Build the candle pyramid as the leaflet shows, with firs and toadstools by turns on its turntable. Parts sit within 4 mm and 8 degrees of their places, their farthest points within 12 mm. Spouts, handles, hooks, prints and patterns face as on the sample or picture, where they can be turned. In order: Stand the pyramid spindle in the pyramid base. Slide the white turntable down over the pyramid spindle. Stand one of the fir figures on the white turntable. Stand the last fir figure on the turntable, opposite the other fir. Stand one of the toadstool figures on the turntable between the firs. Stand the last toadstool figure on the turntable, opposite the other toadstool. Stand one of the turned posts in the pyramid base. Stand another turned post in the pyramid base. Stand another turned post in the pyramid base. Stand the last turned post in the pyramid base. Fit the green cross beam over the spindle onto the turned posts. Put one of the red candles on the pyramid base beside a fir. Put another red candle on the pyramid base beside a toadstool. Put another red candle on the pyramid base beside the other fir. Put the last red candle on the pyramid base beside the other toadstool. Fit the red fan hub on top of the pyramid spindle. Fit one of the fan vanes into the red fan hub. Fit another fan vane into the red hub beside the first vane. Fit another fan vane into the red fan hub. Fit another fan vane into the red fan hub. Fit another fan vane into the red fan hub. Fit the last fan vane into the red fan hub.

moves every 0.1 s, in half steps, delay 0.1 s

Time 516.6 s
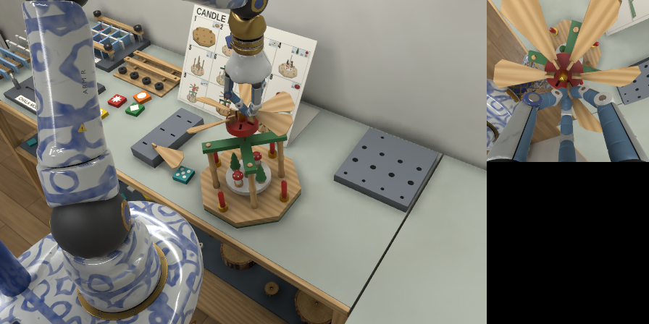C546 R490646436493600499599507488002t500492646i510506647m493501646e435551393

R499518498
R499520498
R500522500t500508496i488492492m511496493
R500522500t500509495i486491491m513495492e496510514
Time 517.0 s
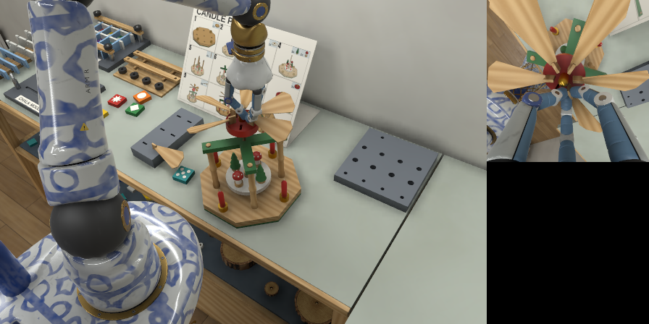C546 R490650436493600499599507488002t500492646i510506646m493501646e435552395

R500516500t500510495i485491491m514495491
Rt500511494i484490490m515494490
R500504500502500499500
R500502500504498499500
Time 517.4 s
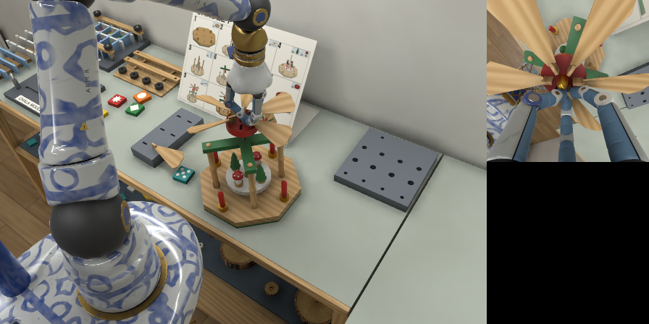C546 R490652436493600499599507489002t500492645i510506646m493501645e435553396

R498500501504496499500
R500498500504496499500
R500498500
Rt500507496i489493494m511497494
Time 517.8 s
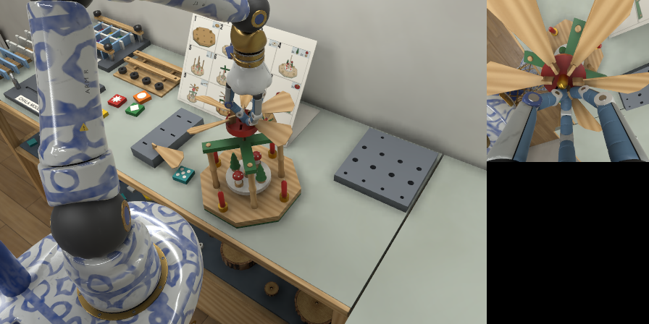C546 R490652436494600502599506491002t500492645i510506646m493501645e435552395

hold
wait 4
Rt500504498i494496497m506498497
Rt500501500i499500500m501500500
Rt500499500i501500500m499501500
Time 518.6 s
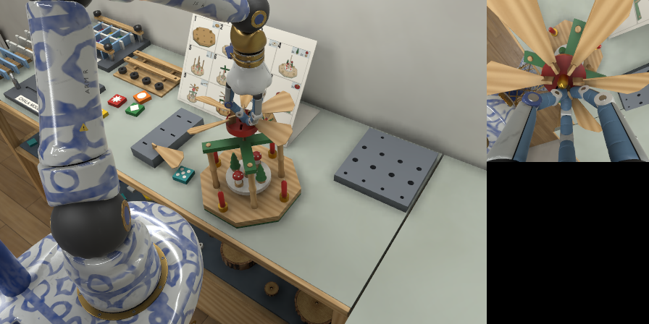C546 R490652436494600502599506491003t500491646i510507646m493501645e435552394

Rt500498500i501501500m498501500
Rt500498499i502501499
hold
Rt500499500
Ri500500501
Ri499499500
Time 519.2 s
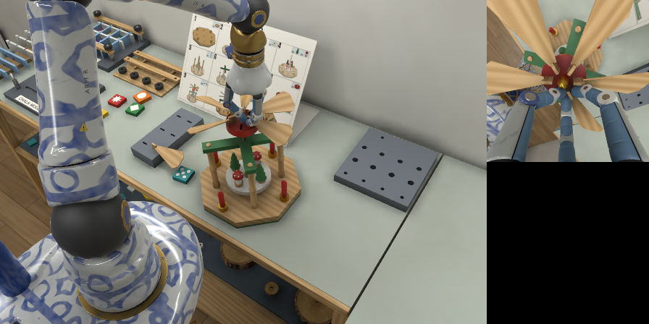C546 R490652436494600502599506491008t500488645i513508646m491502646e435552394

Rt500499500i499499500m497503500
R500494500t500499501m497504501
R499484498t500498501m497504501
R499478498
R500476500m499502500
